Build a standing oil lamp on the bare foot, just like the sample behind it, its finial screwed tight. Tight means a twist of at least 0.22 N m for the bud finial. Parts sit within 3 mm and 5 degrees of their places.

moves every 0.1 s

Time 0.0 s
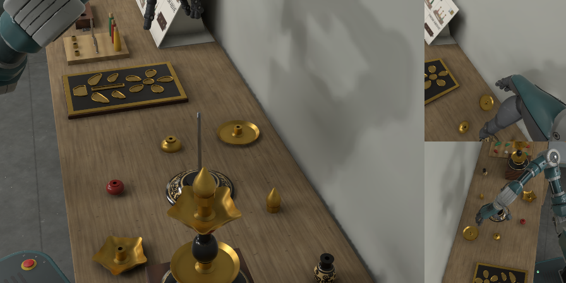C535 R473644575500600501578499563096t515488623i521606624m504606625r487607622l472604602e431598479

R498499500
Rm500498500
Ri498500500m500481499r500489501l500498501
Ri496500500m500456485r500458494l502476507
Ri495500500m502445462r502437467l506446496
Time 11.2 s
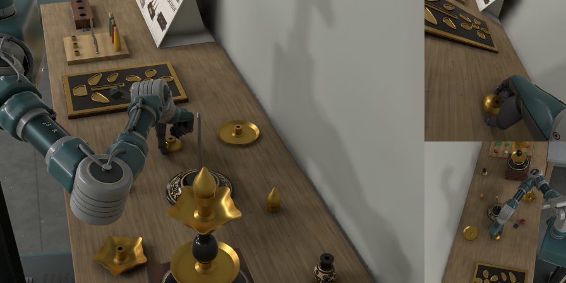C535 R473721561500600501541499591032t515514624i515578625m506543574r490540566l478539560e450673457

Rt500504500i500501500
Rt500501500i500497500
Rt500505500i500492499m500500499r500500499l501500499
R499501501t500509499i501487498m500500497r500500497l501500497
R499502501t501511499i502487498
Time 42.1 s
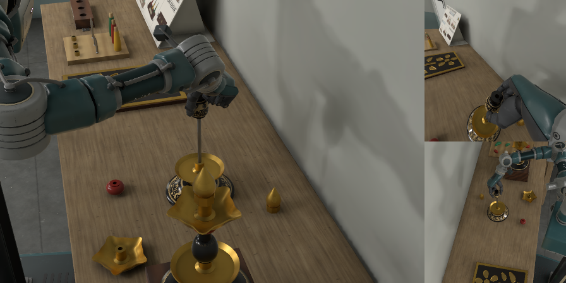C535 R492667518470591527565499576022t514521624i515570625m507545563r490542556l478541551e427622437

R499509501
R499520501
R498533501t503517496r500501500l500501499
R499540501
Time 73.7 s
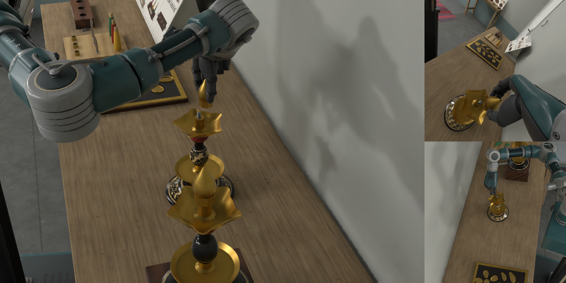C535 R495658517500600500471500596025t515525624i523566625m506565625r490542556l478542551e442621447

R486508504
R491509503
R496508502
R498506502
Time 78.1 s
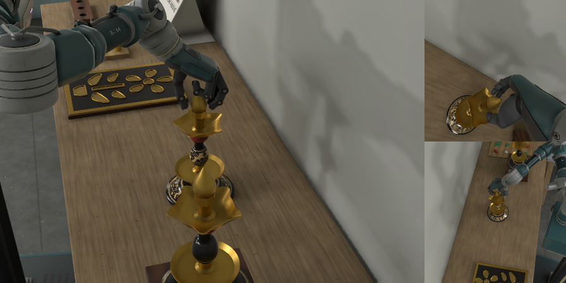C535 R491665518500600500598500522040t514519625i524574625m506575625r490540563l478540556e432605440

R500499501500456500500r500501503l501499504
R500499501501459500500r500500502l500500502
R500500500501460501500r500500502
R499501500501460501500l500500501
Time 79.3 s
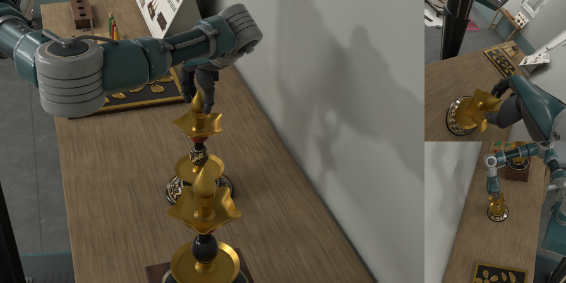C535 R492665518500600501436499577040t515519625i524574625m506575625r490540566l478539560e446612450

R499499500499439500500e537492538
R499499500499439500500
R499498500498439500500e528485537
R499499500498441500500e522472535
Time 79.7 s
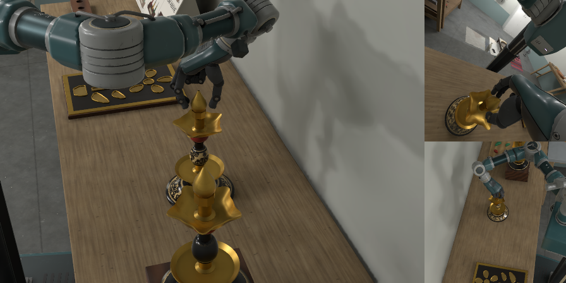C535 R492665518500600502400500501040t515519625i524574625m506575625r490540566l478539560e459609464

R499498499498449500500e515471528
R499498499498461500500e508478519
R499499499499478500500
hold
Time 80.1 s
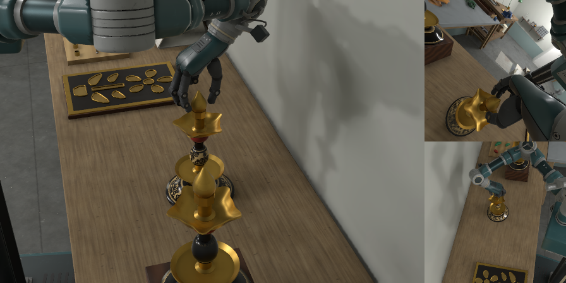C535 R492665518500600501410500456040t515519625i524574625m506575625r490540566l478539560e463600472

hold
hold
Rt500504500i500497500m500497500
R499499501500501500500t500510500i500491500m500491500
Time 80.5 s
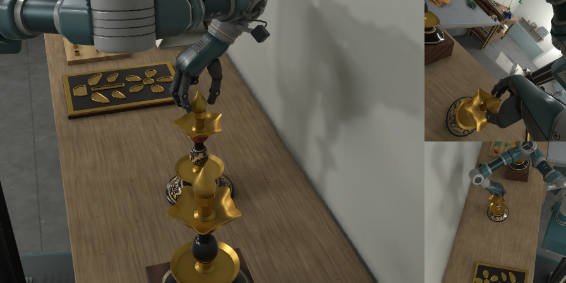C535 R492665518500600500410500456037t515521625i524572625m506573625r490540566l478539560e463600473

R499499501500504500500t500512500i500488500m500488500
R499500501500508499500t500503500i500499500m500499500
R499500501499518499500t501506498i499499499m500500499r500500498l500500499e498501496
R499501501500529500500t502511496i499498498m500498497r500500497l501500497
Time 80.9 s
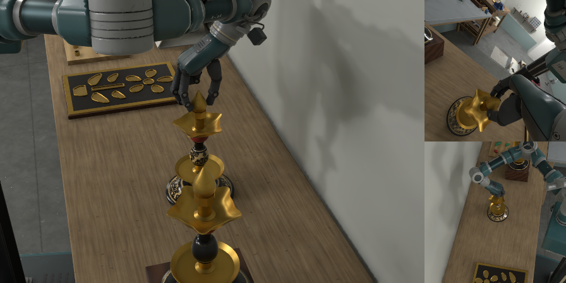C535 R492665518500600500404500473029t514525625i524569625m506570625r490540565l478539559e463600472

R499501500500543500500i499496499m500496498e490503483
R498501500500554499500t502511498i499493499m500494499r500500497l501501497
R498500500500560499500m500494499r500500497l501500498e477505467
R498500501500561499500l500500498
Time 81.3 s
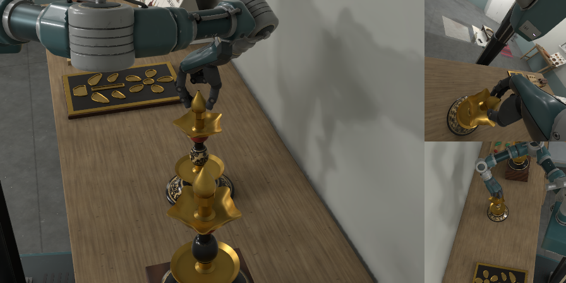C535 R492665518500600500412500547028t514526624i524568626m506568625r490540561l479540555e456602462

R498501501500561499500r500500497l500500498e465502462
R498501501500561499500
R498501501500561499500t503512497r500501497l500501498e457501464
R498501501501560499500
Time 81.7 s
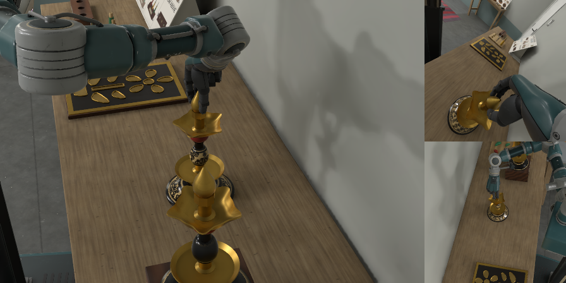C535 R492665518500600499469501595027t514526624i524568626m506568625r490540559l479540553e441602447

R498501501501555499500
R498501501500548499500m500496499r500501498l500501498e468499481
R498501501500543499500
R498501502500540499500
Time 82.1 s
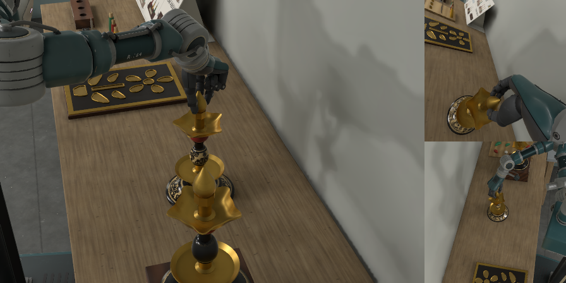C535 R492665517499600500545500589027t514526624i524568626m506568625r490542556l478542551e428602439

R498501502500538499500r499502499
R498501502499537499500e492509495
R498501502499539499500e499517498
R499501501499541499500
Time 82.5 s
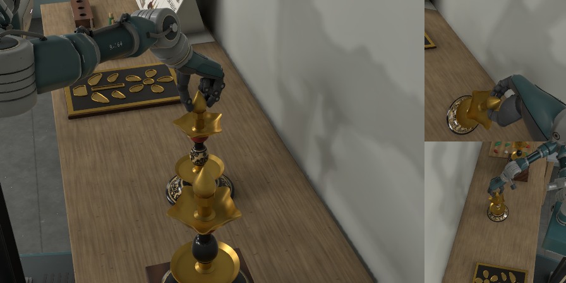C535 R492665518499600500585500553027t514526624i524568626m506568625r490543556l478542551e425605437

R499500501499543499500
R499500501499546499500
R499500501499550499500
R499500501499555499500
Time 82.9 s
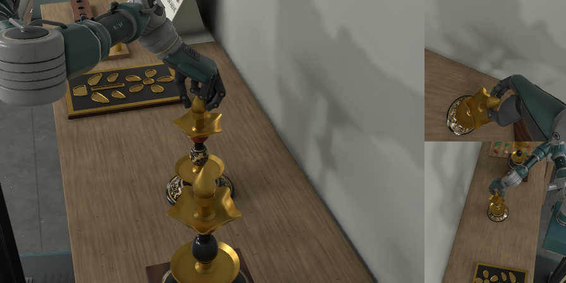C535 R491665518499600501599501488027t515526624i524568626m506568625r490543556l478542551e435604442

R500500501499559499500e550489540
R500500501499561499500
R500499501498561500500e543488547
R499500501498554500500e532478543
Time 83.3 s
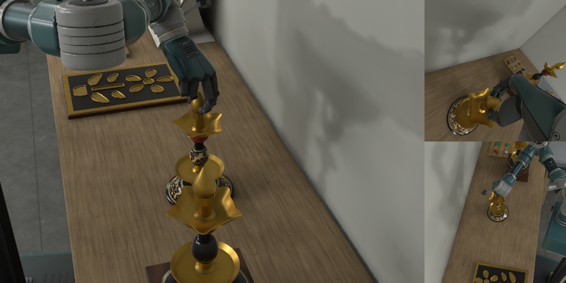C535 R492665518500600502557501418027t514526624i524568626m506568625r490543556l478542551e453600459

R499499500498544500500e521476536
R499499500498529500500
Rt504512497i499494498e505494510
hold
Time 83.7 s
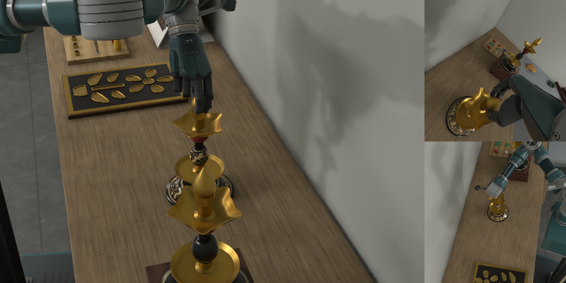C535 R492665518500600501526500403028t514525624i524567625m506568625r490543556l478542551e459593469

R499499500
Rt503511498i499495499m500497499
R499499500499498500500t501505499i500498499m500499499
R499498500499495500500t499500500i500501500m500501500
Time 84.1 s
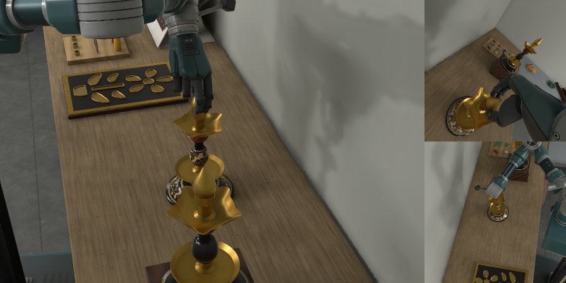C535 R491665518500600500527500404029t515524624i524568625m506568625r490543556l478542551e459593469

R498498500500485500500t500499500
R498499501500474500500t500499500i500502500m500502500
R498500501500460500500t500498500i500502500m500503500
R498500501500448501500t499497500i500504500m500504500e470501464
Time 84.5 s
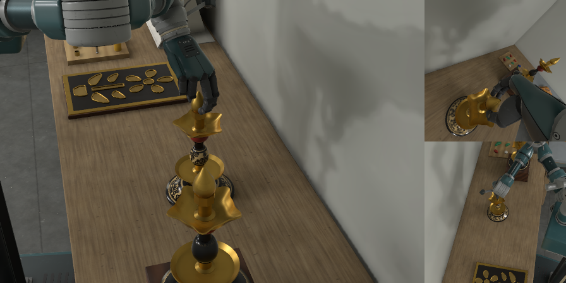C535 R492665518500600500565500424033t515522624i524570625m506571625r490543556l478542551e455593463

R498499500500441501500t499497500m500504500
R498499501500439500500t500498500i500503500r500498504l500499503e451511451
R499499501500441500500r500499503
R499500502501445500500r500498507l501498506
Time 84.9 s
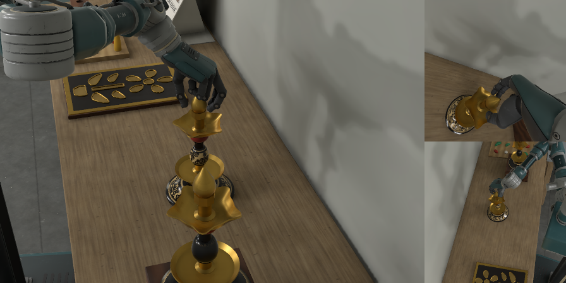C535 R491665517499600499600501498039t515520624i524574625m506574625r490542559l478541554e437596445

R499500502501450500500r500500504l501499503
R499500501501455499500r500500504l500500503e469512481
R500499501501459499500r500500502l500500502
R500499501501462500500r500500502
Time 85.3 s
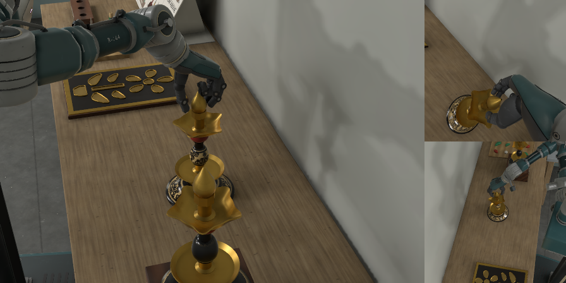C535 R491665518500600499582500557039t515520624i524574625m506574625r490541564l478540558e426601438

R500499501501462500500r500500502
R500499501501462500500l501500501e501513499
R500499501501461500500r500499501e507519501
R500500501500458501500e516524505
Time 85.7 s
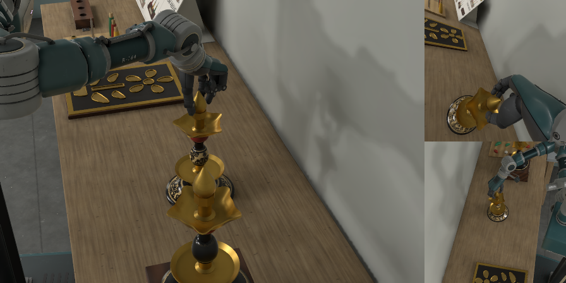C535 R492665517500600500541500591039t515520624i524574625m506574625r490541565l479540559e426606437

R499499501500454501500r500499501l500499501
R499500502500449501500
R499499502501444500500
R499500502501440500500
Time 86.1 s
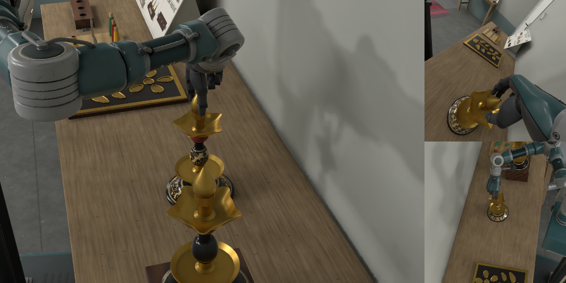C535 R492665518500600500468500595039t515520624i524574625m506574625r490540566l478539560e438610444

R499500501500438500500
R499499501499438500500e541498538
R499499501499439500500e538491540
R499498501499439500500
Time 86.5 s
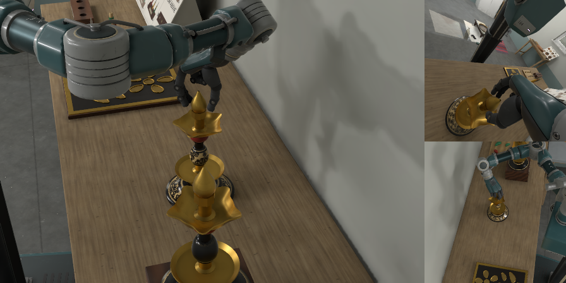C535 R492665518500600502407500537039t515520624i524574625m506574625r490540566l478539560e454610458

R499499501498438500500e527485537
R499499500498443500500e520474533
R500498500498452500500e513467528
R499499499498466500500
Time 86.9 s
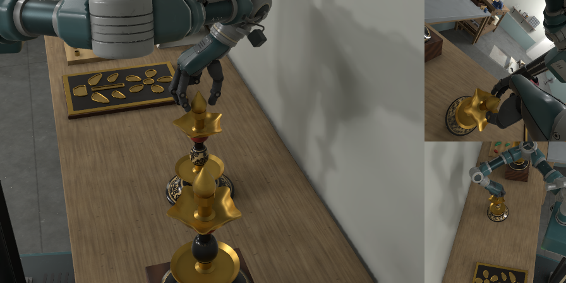C535 R492665518500600501407500463039t515520624i524574625m506574625r490540566l478539560e463601471

R499499499499483500500
hold
hold
hold
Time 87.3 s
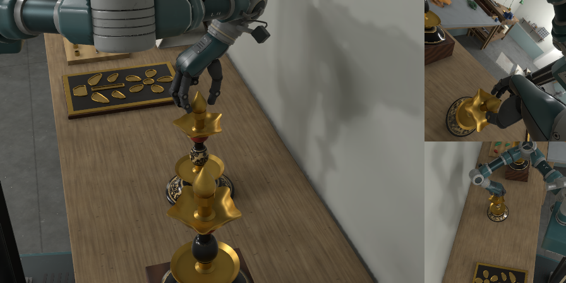C535 R492665518500600501410500455039t515520624i524574625m506574625r490540566l478539560e463600473

Rt500505500i500495500m500496500
Rt500511500i500490500m500490500
R499499501500503499500t500511500i500489500m500489500
R499499501500508499500t500502500i499500500m500501500e499498499
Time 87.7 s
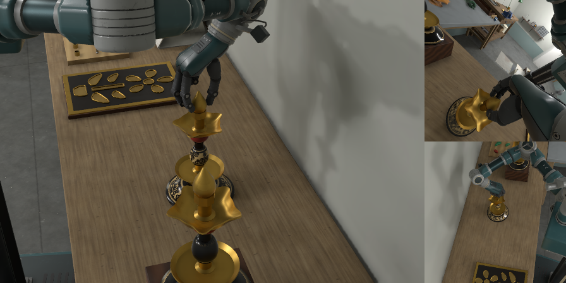C535 R492665518500600500409500458028t515525625i524567626m506568626r490540566l478539560e463600473

R499500501500518500500t501506498i499500499m500500499r500500498l501501498
R499500501500530500500t502511496i499498498m500498497r500500497
R499501500500544500500t502510497m500496498l501501497e490505482
R498501499500554499500t502511498i499493499m500494499r500500497
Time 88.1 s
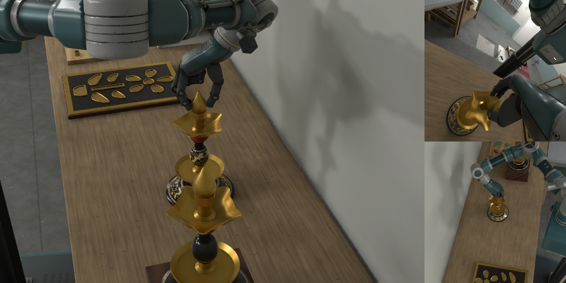C535 R492665518500600500400500506028t514526624i524569625m506569624r490540563l479540557e461601469

R498500500500559499500m500494499r500500497l501500498e477505467
R498501500500561499500l500500498
R498501500500562500500r500500497l500500498e465502462
R498501500500561500500
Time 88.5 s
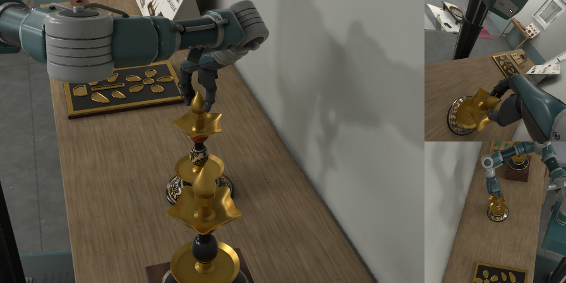C535 R492665518500600500440500580028t514526624i524568625m506568625r490540560l479540555e449602454

R498502500500561499500r500501497l500501498
R498502500500560499500e457501468
R498501500500554499500
R498501501500548499500t503511498r500501498l500501498
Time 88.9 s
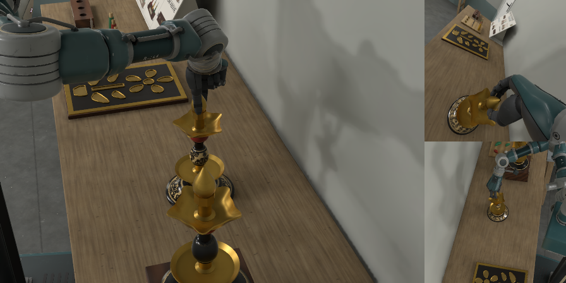C535 R492665517499600500515500599027t514526624i524568625m506569625r490541558l478541553e433602442

R498502501500544499500
R498502501500541499500
R498501501500538499500r500501499
R497501501499537499500e491508495
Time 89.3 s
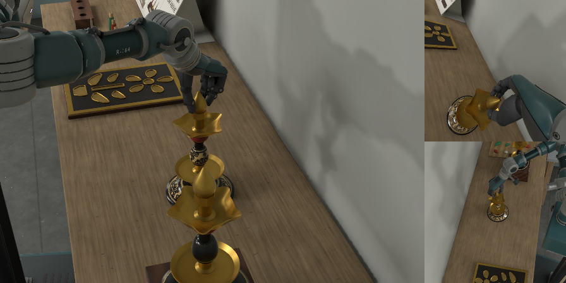C535 R492665517500600501566500575027t514526624i524568626m506569625r490542556l478542551e425602437

R498501501499538499500e498515498
R498501501499540499500
R498501501499541499500
R498501501499545499500
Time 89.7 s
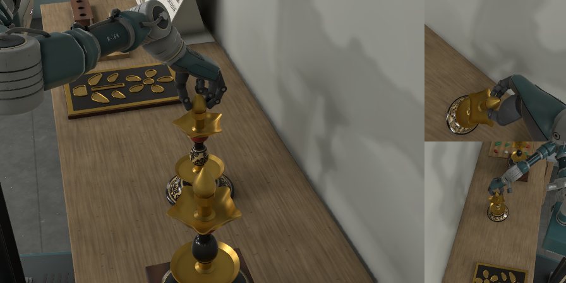C535 R492665518500600500596500527027t515526625i524568626m506569625r490542556l478542551e427605438

R498501501499550499500
R499501501499554499500
R499501501499558500500
R499500501499561500500e550490545
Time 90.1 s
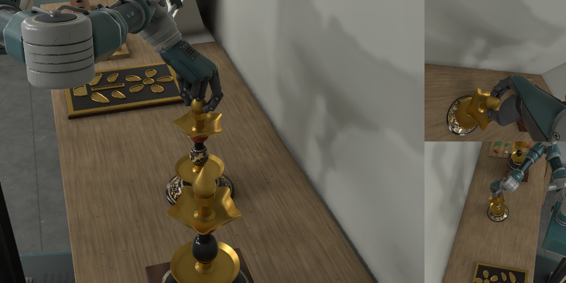C535 R491665518500600502587501451028t515526625i524568626m506568625r490542556l478542551e444601449

R499500501498561500500e545491546
R499500501498555500500e534484543
R499500501498546500500e523480536
R499500500498530500500
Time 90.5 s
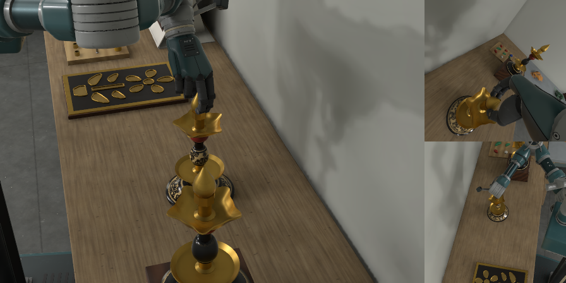C535 R491665518500600501539501408028t515526625i524568626m506568625r490542556l478542551e458595466

R499500500498514500500
hold
hold
R498500500500497500500t502508498i500496499m500497499
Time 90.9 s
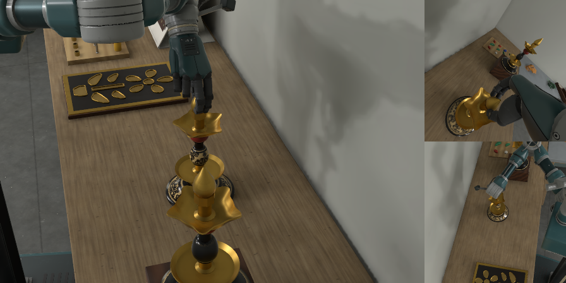C535 R491665518500600500527500404028t515525625i524568625m506568625r490542556l478542551e459594469

R498499500500492500500t501503500i500499500m500499500
R498499500500482500500t500499500i500501500m500501500e492496491
R498499500499470500500t499499500i500502500m500502500
R498500500500456500500t498499500i500502500m500503500
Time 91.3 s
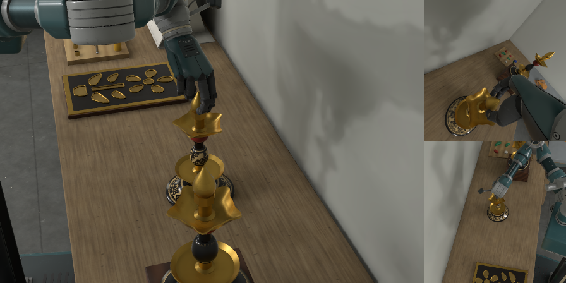C535 R491665518500600500556500417032t516523625i524570626m506569625r490542556l478542551e456593465

R498500500500446500500t499498500i500503500m500503500e466504460
R498500501500441500500t499495500i500505500m500505500r500499502l500499501
R499499502500440500500t500496499i500504500m500503500r500499504l501498503e451513454
R499499501501443500500l501498506
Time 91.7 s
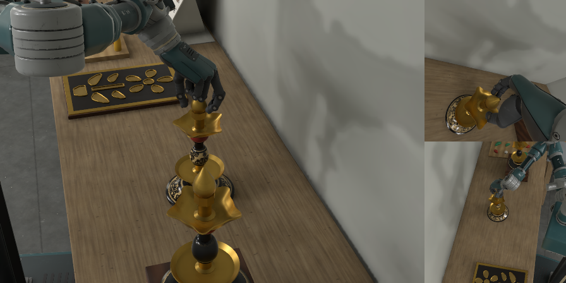C535 R491665517499600500599501485040t515519625i524574626m506574625r490541559l478540553e441596448

R499499501501446500500r500499506l500500504
R499500501501451500500t500501500r500499505l500500502e463515476
R500500501501457499500t500501500r500499505l500500502
R500499502501460499500r500500502
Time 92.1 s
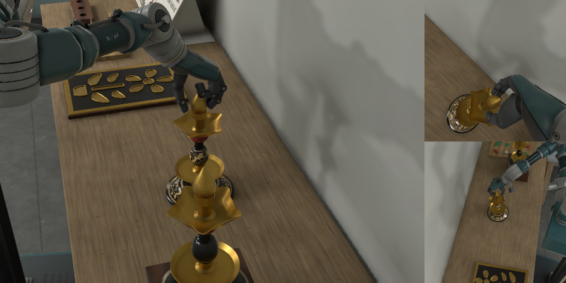C535 R491666517500600499587500549040t515520624i524574626m506574625r490540565l478540557e426602438

R500499501501461500500r500500502
R500499501501462500500l500500502e498510498
R500499501501462500500e504514500
R500500501500460500500e512516504
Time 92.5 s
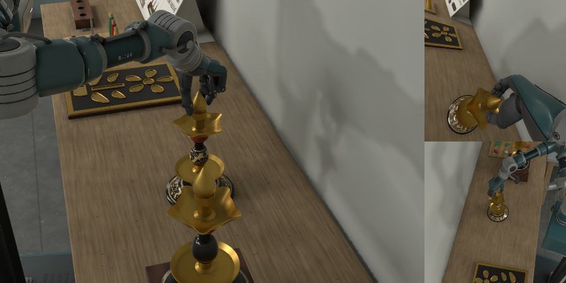C535 R492665517500600500549500587040t515520624i524575626m506574625r490540566l478539559e425605437

R500500501500456500500e518520507
R500500501500453501500
R499499501501448501500
R500498502501443500500
